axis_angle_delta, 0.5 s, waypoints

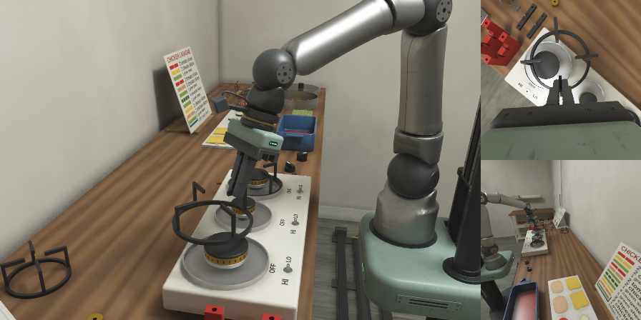R 413 309 177, 24 24 -94, 70 -71 0, 5. Base. Camera 277 986 518, 17 -91 -38, -98 -19 1

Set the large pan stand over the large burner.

position: -2.7 2.3 -4.0; rotation: 0.89 0.18 0.43 0.3; gripper: 0.0
base: 0.0 0.0 0.0
